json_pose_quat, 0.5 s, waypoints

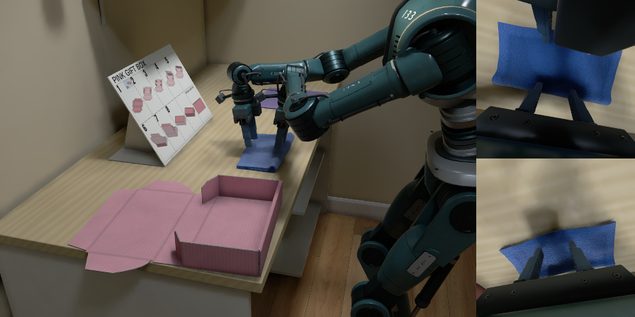R 531 -77 844, -17 1 -99, -1 -100 0, 50. L 440 -80 845, 17 0 -99, -1 -100 0, 51. Base. Camera 151 1225 1441, 28 -85 -44, -95 -30 -2
{"right": {"position": [0.531, -0.077, 0.844], "rotation": [0.002, -0.996, 0.003, 0.084], "gripper": 0.050}, "left": {"position": [0.440, -0.080, 0.845], "rotation": [0.002, 0.996, -0.003, 0.085], "gripper": 0.051}, "base": [0.000, 0.000, 0.000]}

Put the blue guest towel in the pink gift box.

{"right": {"position": [0.531, -0.077, 0.818], "rotation": [0.002, -0.996, 0.002, 0.085]}, "left": {"position": [0.440, -0.080, 0.817], "rotation": [0.003, 0.996, 0.001, 0.085]}, "base": [0.000, -0.001, 0.000]}
